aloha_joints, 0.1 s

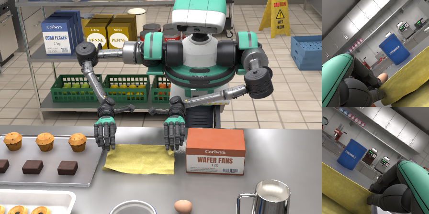R joints 73 94 -87 124 -44 -25 129, 545 -322 64, 72 16 -67, 67 10 74, 0, tips 15 42 126, 22 52 126, 4 49 126, -13 47 121, -28 49 109. L joints 100 5 -110 104 3 -95 106, 538 -109 62, 74 2 -67, -67 8 -74, 0, tips 15 -40 125, 22 -51 126, 4 -50 125, -13 -47 122, -27 -49 109. Torso joints 220. Camera 1702 -12 872, -87 -9 -48, -8 100 -4
[1.737, 0.093, -1.923, 1.821, 0.053, -1.665, 1.855, 0.00, 0.015, -0.040, 0.125, 0.022, -0.051, 0.126, 0.004, -0.050, 0.125, -0.013, -0.047, 0.122, -0.027, -0.049, 0.109, 1.282, 1.646, -1.524, 2.164, -0.767, -0.434, 2.255, 0.00, 0.015, 0.042, 0.126, 0.022, 0.052, 0.126, 0.004, 0.049, 0.126, -0.013, 0.047, 0.121, -0.028, 0.049, 0.109, 0.220]

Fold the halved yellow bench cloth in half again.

[1.718, 0.077, -1.928, 1.849, 0.040, -1.712, 1.859, 0.00, 0.017, -0.055, 0.120, 0.021, -0.042, 0.123, 0.004, -0.047, 0.124, -0.013, -0.048, 0.122, -0.027, -0.049, 0.109, 1.264, 1.698, -1.552, 2.207, -0.869, -0.461, 2.329, 0.00, 0.016, 0.058, 0.121, 0.021, 0.042, 0.123, 0.005, 0.044, 0.124, -0.013, 0.047, 0.121, -0.027, 0.049, 0.109, 0.220]
